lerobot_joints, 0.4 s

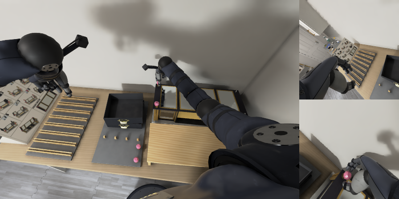R joints 39 25 -21 63 17 -68 29, 664 -358 204, -11 4 -99, 92 -37 -11, 36, tips 14 21 124, 24 72 125, 6 73 126, -10 41 62, -22 40 57. L joints 99 28 -92 110 63 -103 107, 530 100 475, 0 0 -100, -87 -50 0, 29, tips 15 -25 124, 24 -68 125, 7 -69 125, -10 -40 66, -21 -39 60. Torso joints 923. Base. Head -25 52. Camera 117 -33 827, 56 -26 -79, -43 -90 0
{"right_j1.pos": 38.6, "right_j2.pos": 24.8, "right_j3.pos": -20.6, "right_j4.pos": 62.5, "right_j5.pos": 17.1, "right_j6.pos": -68.3, "right_j7.pos": 29.3, "right_grip.pos": 38, "right_thumb_x.pos": 14.4, "right_thumb_y.pos": 21.2, "right_thumb_z.pos": 124.0, "right_index_x.pos": 24.2, "right_index_y.pos": 72.1, "right_index_z.pos": 125.3, "right_middle_x.pos": 6.2, "right_middle_y.pos": 73.1, "right_middle_z.pos": 125.6, "right_ring_x.pos": -9.9, "right_ring_y.pos": 40.8, "right_ring_z.pos": 61.6, "right_little_x.pos": -21.9, "right_little_y.pos": 39.9, "right_little_z.pos": 56.5, "left_j1.pos": 98.9, "left_j2.pos": 28.3, "left_j3.pos": -91.8, "left_j4.pos": 109.8, "left_j5.pos": 63.4, "left_j6.pos": -102.6, "left_j7.pos": 107.4, "left_grip.pos": 30, "left_thumb_x.pos": 14.6, "left_thumb_y.pos": -24.8, "left_thumb_z.pos": 124.4, "left_index_x.pos": 23.5, "left_index_y.pos": -68.3, "left_index_z.pos": 125.5, "left_middle_x.pos": 6.5, "left_middle_y.pos": -68.6, "left_middle_z.pos": 125.5, "left_ring_x.pos": -9.6, "left_ring_y.pos": -40.3, "left_ring_z.pos": 65.7, "left_little_x.pos": -21.5, "left_little_y.pos": -38.9, "left_little_z.pos": 59.5, "t1.pos": 923.0, "forward.pos": 0.0, "left.pos": 0.0, "turn_left.pos": 0.0, "pan.pos": -25.4, "tilt.pos": 52.0}

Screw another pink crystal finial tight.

{"right_j1.pos": 44.6, "right_j2.pos": 30.1, "right_j3.pos": -24.6, "right_j4.pos": 50.7, "right_j5.pos": 53.1, "right_j6.pos": -62.3, "right_j7.pos": -30.3, "right_grip.pos": 38, "right_thumb_x.pos": 14.6, "right_thumb_y.pos": 20.9, "right_thumb_z.pos": 124.0, "right_index_x.pos": 24.4, "right_index_y.pos": 71.4, "right_index_z.pos": 125.3, "right_middle_x.pos": 6.3, "right_middle_y.pos": 72.0, "right_middle_z.pos": 125.6, "right_ring_x.pos": -9.9, "right_ring_y.pos": 40.8, "right_ring_z.pos": 64.6, "right_little_x.pos": -21.7, "right_little_y.pos": 39.8, "right_little_z.pos": 58.3, "left_j1.pos": 99.0, "left_j2.pos": 28.3, "left_j3.pos": -91.7, "left_j4.pos": 109.8, "left_j5.pos": 63.5, "left_j6.pos": -102.7, "left_j7.pos": 107.3, "left_grip.pos": 30, "left_thumb_x.pos": 14.7, "left_thumb_y.pos": -24.9, "left_thumb_z.pos": 124.4, "left_index_x.pos": 23.5, "left_index_y.pos": -68.1, "left_index_z.pos": 125.4, "left_middle_x.pos": 6.4, "left_middle_y.pos": -68.3, "left_middle_z.pos": 125.4, "left_ring_x.pos": -9.6, "left_ring_y.pos": -40.2, "left_ring_z.pos": 65.3, "left_little_x.pos": -21.4, "left_little_y.pos": -39.0, "left_little_z.pos": 59.5, "t1.pos": 921.8, "forward.pos": -0.1, "left.pos": 0.0, "turn_left.pos": 0.0, "pan.pos": -25.3, "tilt.pos": 52.0}
